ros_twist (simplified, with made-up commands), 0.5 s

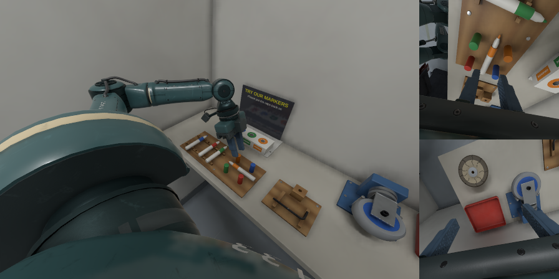R 508 -204 266, 0 0 -100, 0 100 0, 110. L 396 302 93, 6 -39 -92, 97 22 -3, 32. Base. Head 51 41. Camera 82 66 477, 47 59 -66, 78 -62 0

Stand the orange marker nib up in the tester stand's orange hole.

right_twist: {linear: {x: 0.000, y: 0.000, z: 0.000}, angular: {x: 0.00, y: 0.00, z: 0.00}}
right_gripper: {position: 0.110}
left_twist: {linear: {x: 0.000, y: 0.001, z: -0.037}, angular: {x: -0.05, y: -0.05, z: -0.20}}
left_gripper: {position: 0.032}
cmd_vel: {linear: {x: 0.000, y: 0.000}, angular: {z: 0.000}}
head: {pan: 0.00, tilt: 0.00}
